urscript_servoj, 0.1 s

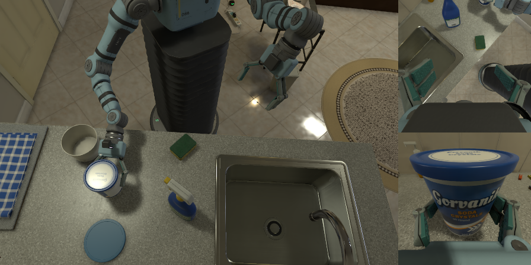R joints -1 44 90 -22 -36 -109, 488 -560 80, 80 -54 -26, -56 -83 0, 95. L joints 98 -16 25 31 -106 -51, 544 -46 350, 9 -50 -86, -98 -18 1, 120. Torso joints 418. Camera 856 -443 998, -38 26 -89, 48 87 5
servoj([-0.0173, 0.7653, 1.5703, -0.3866, -0.6316, -1.9028]) # right
rq_move(52) # right
servoj([1.7143, -0.2726, 0.4301, 0.5423, -1.8426, -0.8889]) # left
rq_move(0) # left
set_torso([0.418])

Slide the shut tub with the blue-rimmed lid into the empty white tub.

servoj([-0.1379, 0.8499, 1.6475, -0.3528, -0.5134, -1.8576]) # right
rq_move(69) # right
servoj([1.7067, -0.2718, 0.4471, 0.5415, -1.8507, -0.8851]) # left
